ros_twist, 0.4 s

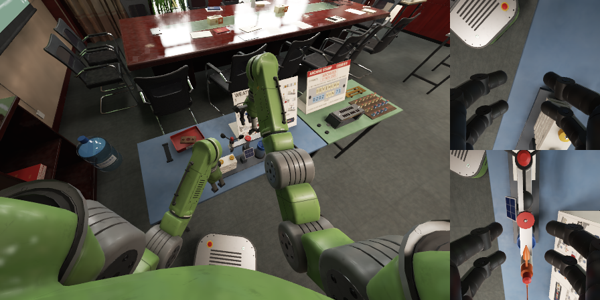R 577 -57 323, 0 0 -100, 86 51 0, 45, tips 18 -31 146, 18 30 147, -18 30 147, -18 -31 147. L 363 92 165, 0 0 -100, 69 73 0, 38, tips 18 27 147, 18 -27 147, -18 -27 146, -18 27 146. Base. Camera 104 8 815, 56 6 -83, 10 -99 0

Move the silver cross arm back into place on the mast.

right_twist: {linear: {x: 0.000, y: 0.000, z: 0.004}, angular: {x: 0.00, y: 0.00, z: 0.00}}
right_gripper: {position: 0.046}
right_thumb: {thumb_x: 0.000, thumb_y: 0.000, thumb_z: 0.000}
right_index: {index_x: 0.000, index_y: 0.000, index_z: 0.000}
right_middle: {middle_x: 0.000, middle_y: 0.000, middle_z: 0.000}
right_ring: {ring_x: 0.000, ring_y: 0.000, ring_z: 0.000}
left_twist: {linear: {x: 0.000, y: 0.000, z: 0.000}, angular: {x: 0.00, y: 0.00, z: 0.00}}
left_gripper: {position: 0.038}
left_thumb: {thumb_x: 0.000, thumb_y: 0.000, thumb_z: 0.000}
left_index: {index_x: 0.000, index_y: 0.000, index_z: 0.000}
left_middle: {middle_x: 0.000, middle_y: 0.000, middle_z: 0.000}
left_ring: {ring_x: 0.000, ring_y: 0.000, ring_z: 0.000}
cmd_vel: {linear: {x: 0.000, y: 0.000}, angular: {z: 0.000}}
